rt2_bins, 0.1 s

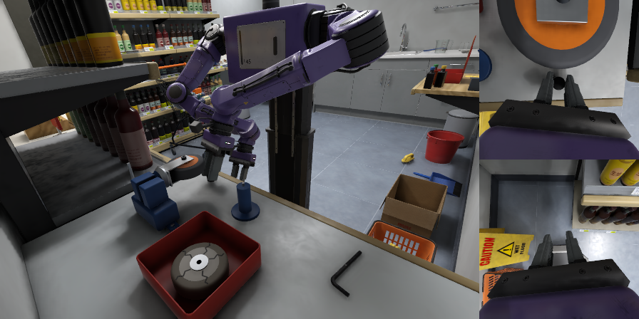R 306 -19 746, 50 2 -87, 11 -99 4, 28. L 511 57 911, 39 -11 -91, -28 -96 -1, 25. Base. Camera 912 505 1252, -69 -57 -45, -60 79 -8

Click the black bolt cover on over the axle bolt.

0 128 128 128 128 128 128 179 127 128 145 128 128 128 255 128 128 128
